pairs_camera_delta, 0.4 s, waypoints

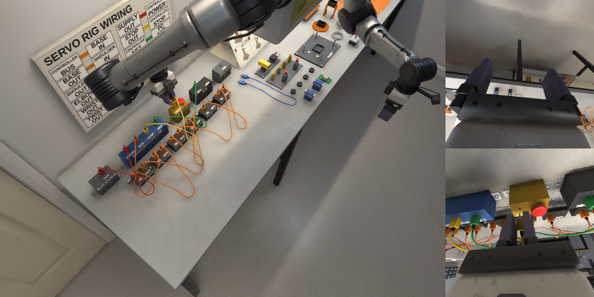R -206 -192 1131, 23 65 73, 62 -67 41, 15. L 596 -147 1038, 0 51 86, -61 68 -40, 94. Base. Camera 1760, 0 -51 -86

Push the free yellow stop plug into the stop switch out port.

R: position x=-3 y=+6 z=+14 rotation rx=-3.0 ry=+3.4 rz=-2.0 grip=-15 | L: position x=+0 y=+1 z=+0 | base forward=+0 left=+0 turn_left=+0.0
